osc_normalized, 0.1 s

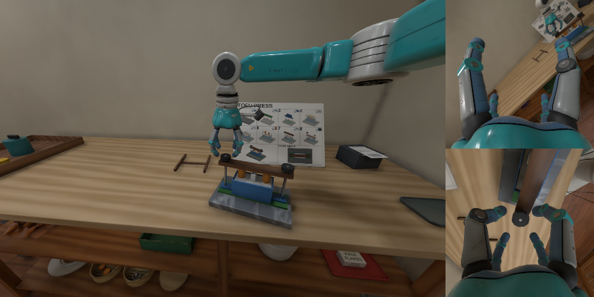R 502 -272 172, 4 -1 -100, -17 98 -2, 58, tips 0 -36 124, 35 0 123, 0 35 124, -35 0 123. L 343 319 389, 59 -80 -7, -80 -59 5, 126, tips 0 73 123, 73 0 123, 0 -73 123, -73 0 123. Base. Head -31 24. Camera 155 -48 359, 78 -47 -41, -52 -85 0

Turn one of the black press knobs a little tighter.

[-0.022, 0.001, 0.082, 0.008, -0.166, 0.002, -0.26, 0.000, 0.000, 0.000, 0.000, 0.000, 0.000, 0.000, 0.000, 0.000, 0.000, 0.000, 0.000, 0.000, 0.000, 0.000, 0.000, 0.000, 0.000, -1.00, 0.000, 0.000, 0.000, 0.000, 0.000, 0.000, 0.000, 0.000, 0.000, 0.000, 0.000, 0.000, 0.000, 0.000, 0.000, 0.000, 0.000]
